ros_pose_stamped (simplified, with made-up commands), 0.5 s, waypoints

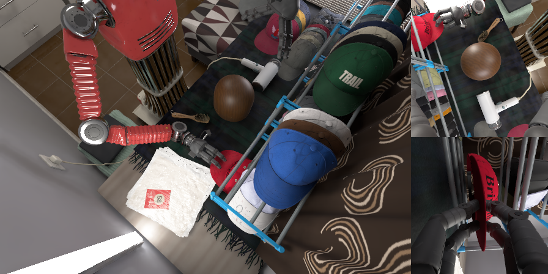R 662 -262 82, 100 1 3, -3 0 100, 0, tips 19 -5 145, 18 6 146, -18 6 147, -18 -5 146. L 544 106 372, -15 -50 -86, -92 38 -6, 126, tips 19 101 127, 18 -102 129, -18 -101 130, -18 102 129. Camera 734 -422 902, -22 24 -94, 79 62 -3
right_pose: {position: {x: 0.6621, y: -0.2615, z: 0.0818}, orientation: {x: 0.488, y: 0.494, z: 0.513, w: 0.504}}
right_gripper: {position: 0.0000}
right_thumb: {thumb_x: 0.0186, thumb_y: -0.0050, thumb_z: 0.1446}
right_index: {index_x: 0.0184, index_y: 0.0058, index_z: 0.1459}
right_middle: {middle_x: -0.0184, middle_y: 0.0058, middle_z: 0.1466}
right_ring: {ring_x: -0.0184, ring_y: -0.0054, ring_z: 0.1461}
left_pose: {position: {x: 0.5444, y: 0.1059, z: 0.3721}, orientation: {x: 0.529, y: -0.805, z: 0.173, w: 0.205}}
left_gripper: {position: 0.1261}
left_thumb: {thumb_x: 0.0186, thumb_y: 0.1012, thumb_z: 0.1271}
left_index: {index_x: 0.0184, index_y: -0.1015, index_z: 0.1291}
left_middle: {middle_x: -0.0184, middle_y: -0.1007, middle_z: 0.1297}
left_ring: {ring_x: -0.0184, ring_y: 0.1024, ring_z: 0.1287}

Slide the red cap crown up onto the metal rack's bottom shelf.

right_pose: {position: {x: 0.6853, y: -0.2597, z: 0.0545}, orientation: {x: 0.551, y: 0.549, z: 0.445, w: 0.443}}
right_gripper: {position: 0.0005}
right_thumb: {thumb_x: 0.0186, thumb_y: 0.0093, thumb_z: 0.1362}
right_index: {index_x: 0.0184, index_y: -0.0184, index_z: 0.1294}
right_middle: {middle_x: -0.0184, middle_y: -0.0158, middle_z: 0.1330}
right_ring: {ring_x: -0.0184, ring_y: 0.0151, ring_z: 0.1341}
left_pose: {position: {x: 0.5439, y: 0.1058, z: 0.3724}, orientation: {x: 0.529, y: -0.805, z: 0.173, w: 0.205}}
left_thumb: {thumb_x: 0.0182, thumb_y: 0.1016, thumb_z: 0.1273}
left_index: {index_x: 0.0184, index_y: -0.1020, index_z: 0.1286}
left_middle: {middle_x: -0.0184, middle_y: -0.1022, middle_z: 0.1283}
left_ring: {ring_x: -0.0184, ring_y: 0.1023, ring_z: 0.1287}
